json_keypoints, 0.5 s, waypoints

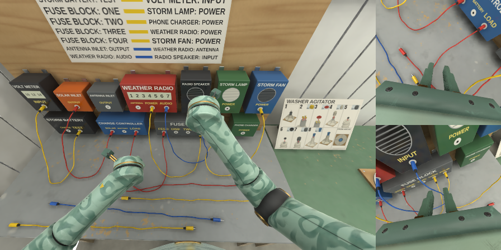R 493 -65 1065, 58 -13 -80, -22 -98 0, 23. L 385 245 919, 42 39 -82, 68 -73 0, 23. Base. Head 0 47. Camera 115 0 1477, 68 0 -74, 0 -100 0
{"right": {"points": [423.1, -49.0, 1161.6, 497.7, -43.7, 1065.3, 488.1, -86.1, 1065.3]}, "left": {"points": [334.1, 197.8, 1016.9, 399.6, 229.3, 918.9, 370.0, 261.1, 919.0]}, "base": [0.0, 0.0, 0.000], "head": [0.000, 0.826]}

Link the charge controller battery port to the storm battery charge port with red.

{"right": {"points": [344.8, -117.9, 1080.7, 407.8, -156.1, 983.6, 375.7, -185.4, 983.9]}, "left": {"points": [334.7, 240.9, 998.7, 381.4, 296.4, 900.7, 341.4, 313.3, 900.8]}}
